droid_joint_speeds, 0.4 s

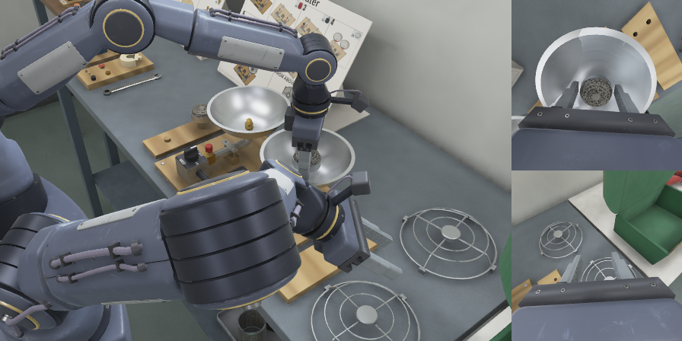R joints 53 37 53 123 51 -61 114, 510 -369 137, 65 -45 -61, -56 -83 1, 54. L joints -35 73 -16 45 -2 73 161, 586 -91 102, 0 0 -100, -75 -66 -1, 66. Torso joints 570. Base. Camera 39 -691 765, 44 62 -65, 81 -58 -1

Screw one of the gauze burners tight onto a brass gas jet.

[0.00, 0.00, 0.00, 0.00, 0.00, 0.00, 0.00, 0.51, 0.00, 0.00, 0.00, 0.00, 0.00, 0.01, 0.00, 0.56, 0.000, 0.000, 0.000, 0.000]
